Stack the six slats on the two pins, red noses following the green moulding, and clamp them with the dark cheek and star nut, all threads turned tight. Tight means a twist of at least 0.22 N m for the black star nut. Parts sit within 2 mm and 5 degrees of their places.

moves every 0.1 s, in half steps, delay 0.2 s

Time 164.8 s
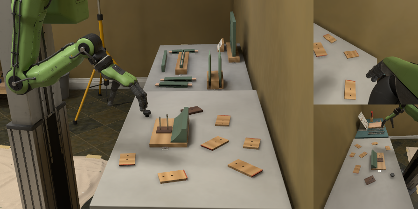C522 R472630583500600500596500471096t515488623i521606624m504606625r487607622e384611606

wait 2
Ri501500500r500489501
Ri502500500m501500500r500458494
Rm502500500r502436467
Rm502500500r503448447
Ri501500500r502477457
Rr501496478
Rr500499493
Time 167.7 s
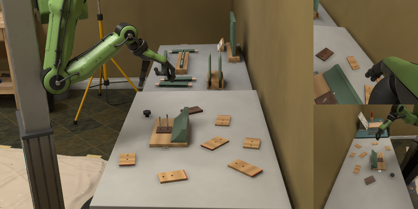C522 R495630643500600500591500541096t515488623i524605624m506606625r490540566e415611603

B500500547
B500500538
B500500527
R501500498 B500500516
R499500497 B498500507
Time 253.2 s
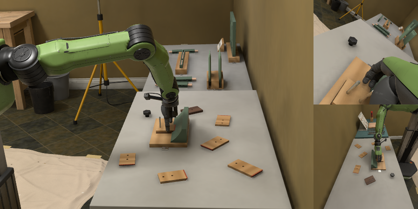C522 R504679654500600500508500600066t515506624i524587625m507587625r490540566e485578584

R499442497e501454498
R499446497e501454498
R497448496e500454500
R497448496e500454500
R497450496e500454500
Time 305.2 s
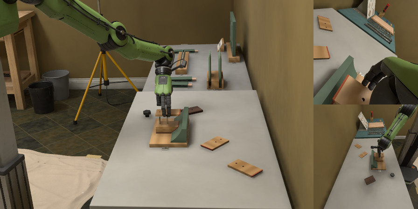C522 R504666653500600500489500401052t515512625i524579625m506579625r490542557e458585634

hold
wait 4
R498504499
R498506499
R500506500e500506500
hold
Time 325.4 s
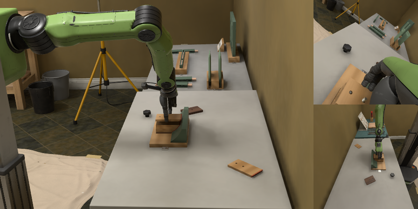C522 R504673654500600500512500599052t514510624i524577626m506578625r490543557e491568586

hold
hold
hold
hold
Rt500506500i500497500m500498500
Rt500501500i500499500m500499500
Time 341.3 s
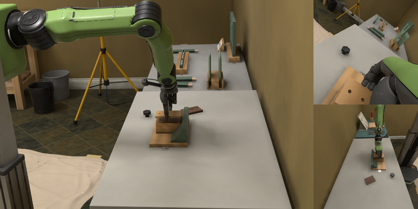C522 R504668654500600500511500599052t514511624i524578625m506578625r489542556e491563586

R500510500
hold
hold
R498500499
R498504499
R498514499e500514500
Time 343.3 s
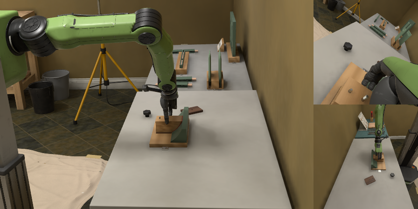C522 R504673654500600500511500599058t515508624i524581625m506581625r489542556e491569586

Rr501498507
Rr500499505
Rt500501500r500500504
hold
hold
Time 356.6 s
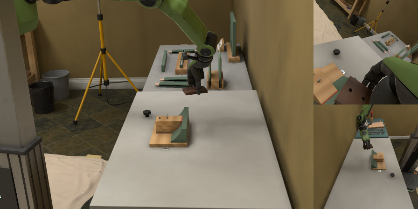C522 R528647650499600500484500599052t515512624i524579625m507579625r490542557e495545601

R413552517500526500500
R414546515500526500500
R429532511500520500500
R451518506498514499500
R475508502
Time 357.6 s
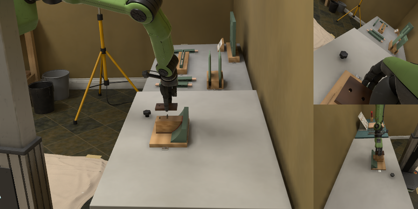C522 R505660654500600500509500600052t515512624i524579625m507579625r490542557e490553590

R498522499e498524499
R499532502e500532500
R501528503e500528500
hold
hold
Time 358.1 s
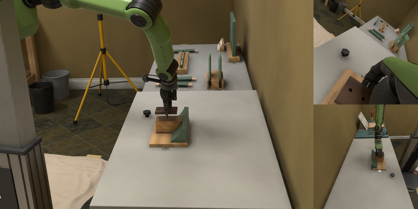C522 R504665654500600500509500600052t515512624i524579625m507579625r490542557e490558590

R498498499
hold
hold
hold
R497500501
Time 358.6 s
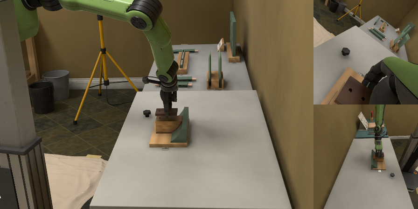C522 R504666654500600500509500600052t515512624i524579625m507579625r490542557e490558590

hold
hold
hold
hold
R500506500e498508499
R500514500e498514499
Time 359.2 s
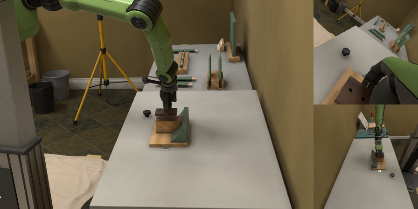C522 R504666654500600500509500600052t515512624i524579625m507579625r490542557e490558590

R500514500e500516500
hold
hold
hold
R497502501
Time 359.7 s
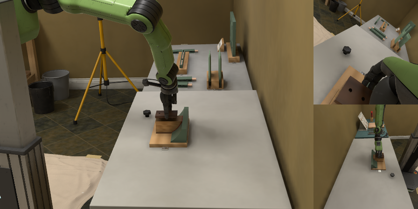C522 R504668654500600500509500600052t515512624i524579625m507579625r490542557e490560590

R498508499
R500512500
R500510500
hold
hold
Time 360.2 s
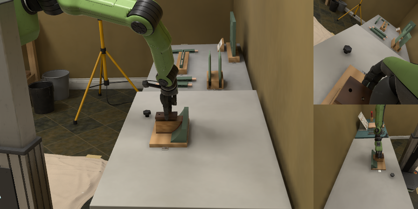C522 R504670654500600500509500600052t515512624i524579625m507579625r490542557e490562590

hold
R500502500
R500508500
R500510500
hold
hold
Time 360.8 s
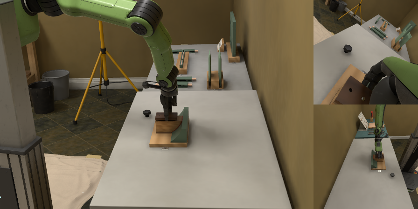C522 R504671654500600500509500600052t515512624i524579625m507579625r490542557e490564590

hold
Rt500506500i500497500m500497500
Rt500501500i500499500m500499500
Rt500499500i500501500m500501500
Rt500498500i500503500m500502500
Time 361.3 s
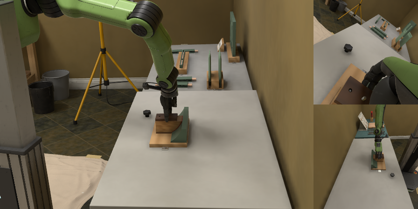C522 R504671654500600500509500600053t515512624i524579626m507579625r490542557e490564590

Rt500497500i500504500m500504500
Rt500495500i500506500m500506500r500500501
Rt500496500i500506500m500506500r500499505
Rt500498500i500504500r500498506
Rr500498506
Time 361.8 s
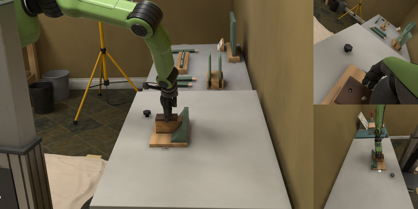C522 R504671654500600500509500600064t515506624i524586626m507585625r490542558e490564590

Rr500499504
Rr500500503
hold
hold
R500496500
R500486500e498488499
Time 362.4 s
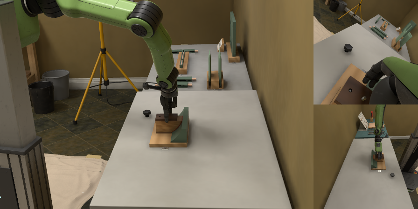C522 R504671654500600500509500600066t515506624i524587626m507587625r490540566e490564590

R500470500e498472499
R497458501e498460499
R498458499e498460499
R498470499e498472499
hold
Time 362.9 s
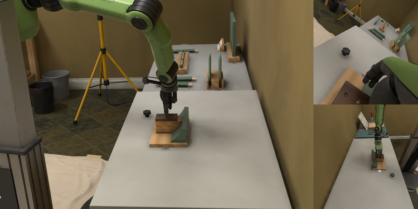C522 R504664654500600500509500600066t515506624i524587626m507587625r490540566e490556590

hold
hold
hold
hold
B502500502
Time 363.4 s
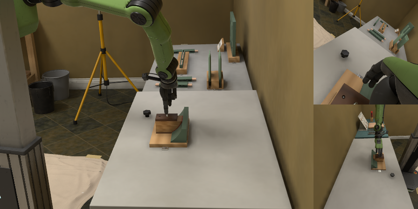C522 R504662654500600500509500600066t515506624i524587626m507587625r490540566e490555590

B511500509
B527500521
R502500510 B542501530
B551501534
R500502513498498499500 B554501537
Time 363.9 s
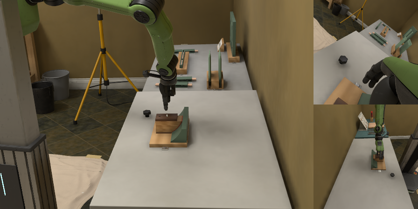C522 R504662671500600501502499600066t515506624i524587626m507587625r490540566e494555608

B549501533
B536500526
B520499513
R499498488
hold
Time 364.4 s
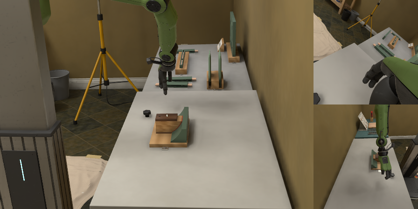C522 R502662709500600499490501600066t515506624i524587626m507587625r490540566e500555643

hold
hold
hold
hold
hold
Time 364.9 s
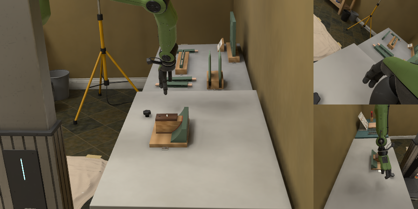C522 R502662707500600500491500600066t515506624i524587626m507587625r490540566e500555642

hold
hold
hold
R468508489500494500500t500505500i500496500m500496500 B500500500
R436514477500486500500t500504500i500499500m500498500
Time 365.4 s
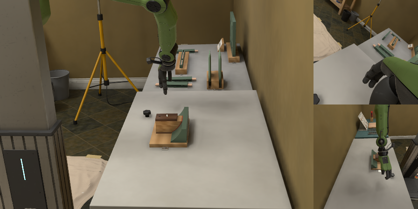C522 R502662708500600500491500600066t515506624i524587626m507587625r490540566e500555643

R418514468500482500500t500503500i500498500m500497500
R420510467500484500500t500503500i500499500m500498500
R439506476500488500500t500507500i500496500m500496500r500500498
R459504483500492500500t500501500i500499500m500499500r500500501
R479502492i500499500r500500501
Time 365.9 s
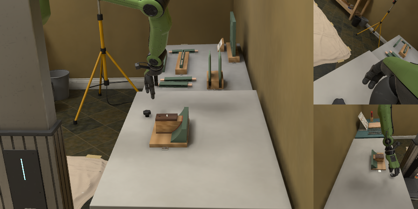C522 R485665701501600500478500598057t515512624i524584626m507583625r490540565e497558636

R493500497499498502500
hold
hold
hold
hold
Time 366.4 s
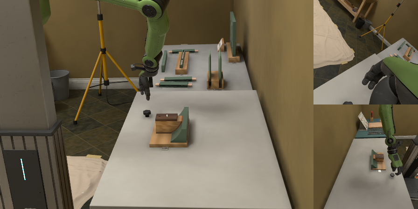C522 R482666700500600500476500597057t515511624i524583626m507583625r490540566e497558636

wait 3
R500504500
R499516502e499518497
R499534502e499536497
R499548502e496550494
R502558501e493558488
R502558501500500500500e492558485
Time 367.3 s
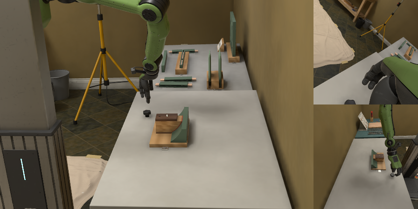C522 R482672700500600500476500597057t515511624i524583626m507583625r490540566e497564635

R499556502e493554490
R498550504e498548499
R497540505e507536512
R498524504e507520512
R499508502
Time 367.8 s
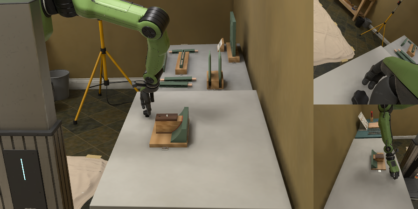C522 R482684700500600501476499597057t515511624i524583626m507583625r490540566e496577635

hold
hold
hold
Rt500501500i500499500m500498500
Rt500505500i500495500m500495500
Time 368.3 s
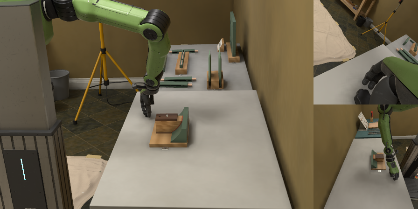C522 R482685700500600500476500597057t515511624i524583626m507583625r490540566e497578635

hold
Rt500505500i500495500m500495500
Rt500504500i500495500m500495500
Rt500504500i500494500m500495500
Rt500504500i500494500m500495500
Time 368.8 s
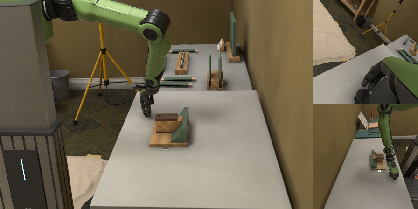C522 R482685700500600500476500597045t515517624i524577626m507576625r490540566e497578635

Rt500504500i500494500m500495500
Rt500504500i500494500m500495500
Rt499504500i500494500m500495500
Rt499504500i500494500m500495500
Rt499500500i500499500m500495500
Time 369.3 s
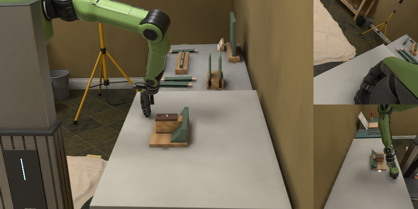C522 R482685700500600500476500597031t515522625i524568626m507568625r490540566e497578635

Rt501503499i499498499m500499499
Rt501509498i499496498m500497498r500500498
Rt502515497i499493498m499496498r500500497
Rt501514497
Rm500495498r500500497
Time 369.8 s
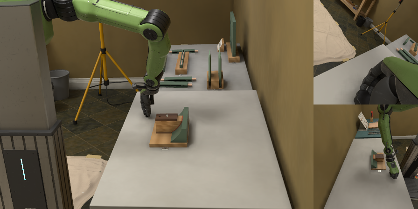C522 R482685700500600500476500597028t515523624i524566625m506566625r490540565e497578635

Ri499492498r500500497
Rm500494498
Rr500500497
hold
hold
R500494500t501513497r500501497
